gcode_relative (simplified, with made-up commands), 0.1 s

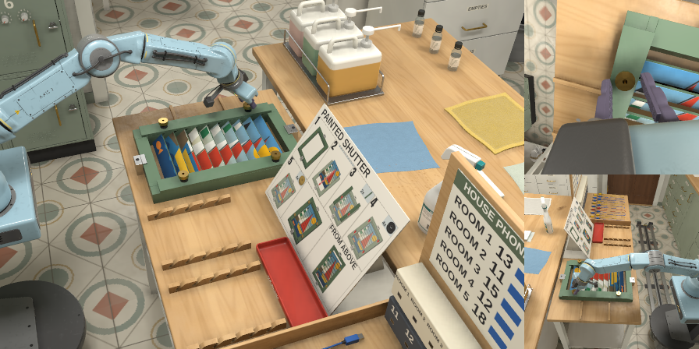R 828 103 918, 42 18 -89, 40 -92 0, 37. Base. Camera 329 -1313 1968, 28 69 -67, 93 -36 2

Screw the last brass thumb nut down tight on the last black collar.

G91 G1 X0.1 Y-0.7 Z-4.0
